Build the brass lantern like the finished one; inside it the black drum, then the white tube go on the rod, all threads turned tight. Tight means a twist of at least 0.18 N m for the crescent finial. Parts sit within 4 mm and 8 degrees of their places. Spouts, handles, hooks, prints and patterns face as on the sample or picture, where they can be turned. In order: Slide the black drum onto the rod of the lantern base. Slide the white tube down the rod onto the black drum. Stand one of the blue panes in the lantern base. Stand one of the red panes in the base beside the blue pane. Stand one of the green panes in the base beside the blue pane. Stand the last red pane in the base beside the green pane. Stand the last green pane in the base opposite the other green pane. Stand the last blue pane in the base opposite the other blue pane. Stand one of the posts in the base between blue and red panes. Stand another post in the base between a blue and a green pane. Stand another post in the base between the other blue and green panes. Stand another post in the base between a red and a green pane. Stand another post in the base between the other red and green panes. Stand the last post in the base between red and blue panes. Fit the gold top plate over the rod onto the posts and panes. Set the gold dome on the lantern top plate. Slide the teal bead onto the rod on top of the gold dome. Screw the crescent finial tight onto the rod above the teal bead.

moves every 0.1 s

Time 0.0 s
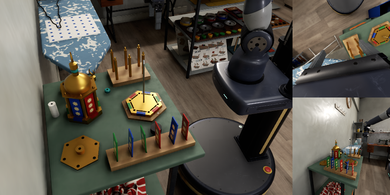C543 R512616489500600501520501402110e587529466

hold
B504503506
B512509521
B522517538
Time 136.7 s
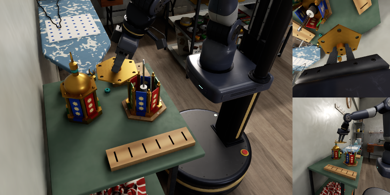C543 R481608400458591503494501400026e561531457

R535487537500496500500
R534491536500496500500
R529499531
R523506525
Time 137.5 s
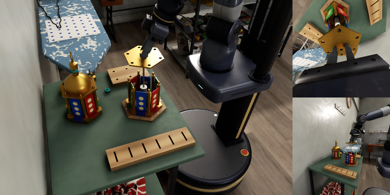C543 R500611419458591500501500400026e579526475

R500501501
hold
hold
R500500500
R499502500500498500500
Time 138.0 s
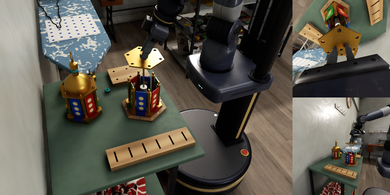C543 R500612419458591500500500400026e578526475

R498503500500496500500
R499504500
R500505501
R500505501
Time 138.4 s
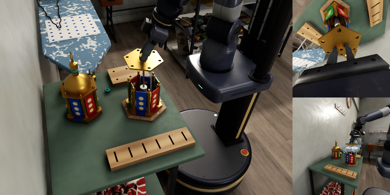C543 R499614419458591499504500400026e578526475

R500504501
hold
R501501501
hold
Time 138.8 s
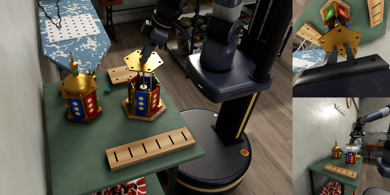C543 R499615419458591499504500400026e577526474

hold
R500509500
R500520501
R500530501
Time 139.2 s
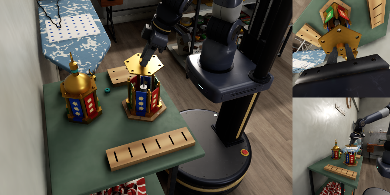C543 R499620419458591499504500400026e576526473

R500534501
R500530501
R501520501
R501511501
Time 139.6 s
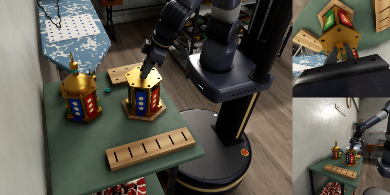C543 R499632419458591499504500400026e571527467

R500505501
hold
hold
hold
R501500500
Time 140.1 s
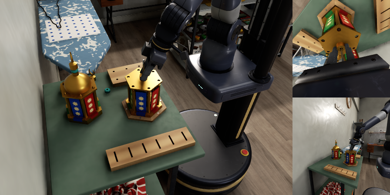C543 R499634419458591498504500400026e570527467

R501501501501500499500
R500502501
R500502501500500500500
R500503501
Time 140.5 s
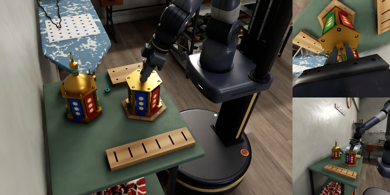C543 R499635419459591499504501400026e569528466

R501504501
R500504501
R500503500
R500503501
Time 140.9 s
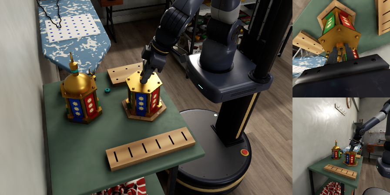C543 R499637419459591499504501400026e568528465

R500504501
hold
R501504501
R500499501
hold
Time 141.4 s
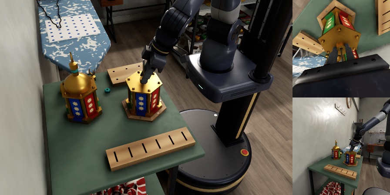C543 R500637419459591499504501400026e568528465

hold
hold
hold
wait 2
R500497501
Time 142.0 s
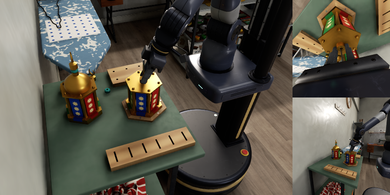C543 R499637419459591499504501400026e568528465

R500497501500499501500
hold
R501499501
hold
hold
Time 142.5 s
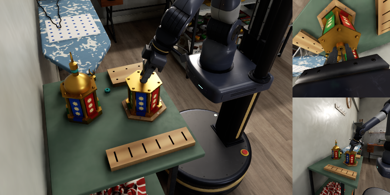C543 R500636419458591499505501400026e569528465

hold
R500500501
R500503501
R500503501
hold
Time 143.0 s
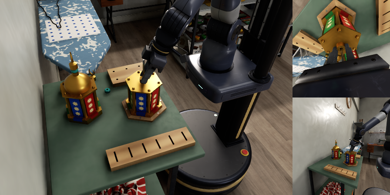C543 R499637419458591499505501400026e568528465

hold
hold
R500499501
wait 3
R500500500500500500512
hold
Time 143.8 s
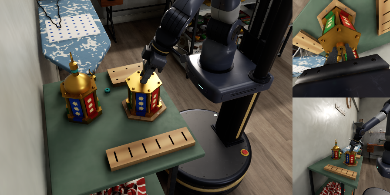C543 R499637419458591499505501400032e568528465

hold
hold
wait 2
R505491501
R507483501
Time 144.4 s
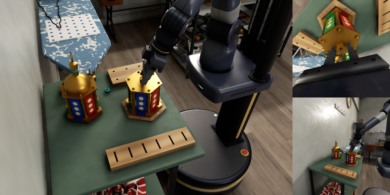C543 R500636419458591499505501400038e569528466

R499480500
R485481499500499499500
R469487497500497496500
R456492496500494495500
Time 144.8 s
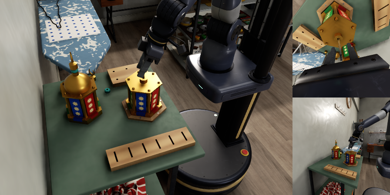C543 R494628418460592498507501400038e569528467

R450496500501493494500
R448496506501492493500
R448497511501491493500
R450497516501491494500
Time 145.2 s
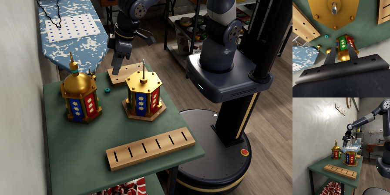C543 R472627420471596495519501402038e554532461

R451497520501491493500
R451496522502491493500
R452497523502491493500
R453497525502491494500
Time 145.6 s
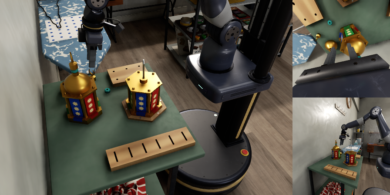C543 R451625429483598494532500405038e536540461

R456500524503492494500
R460503521503492495500
R466510518502493496500
R472516516502494496500
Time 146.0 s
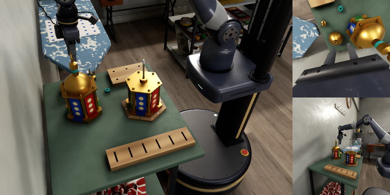C543 R434627438492600496543500410038e519553461

R478523513502494496500
R483528509502494496500
R488533507502495497500
R492538506502496498500
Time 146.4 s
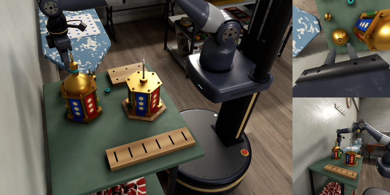C543 R425639442499600499550500414038e507566461

R496536504502498499500
R498530501501499499500
R500517500
R500507500
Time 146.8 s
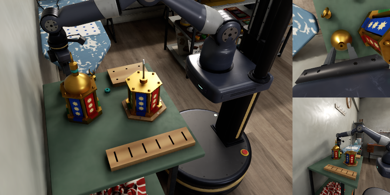C543 R424652443501600501552500415038e503573461

hold
R501500500
hold
hold
R501505501
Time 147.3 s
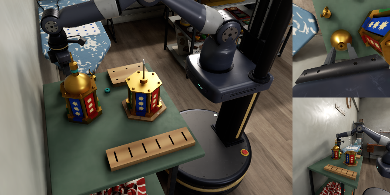C543 R424653443500600501552500415038e503573460

R501510501
R502512501
R501508500500500501500
R501504500
